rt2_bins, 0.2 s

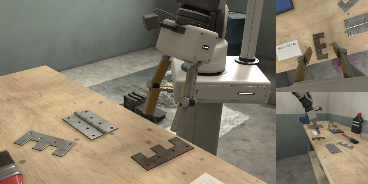R 566 -160 83, 22 -26 -94, -76 -64 0, 74. Camera 1137 -181 391, -91 -5 -42, -5 100 0

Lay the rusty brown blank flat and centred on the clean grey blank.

0 134 128 111 130 130 128 124
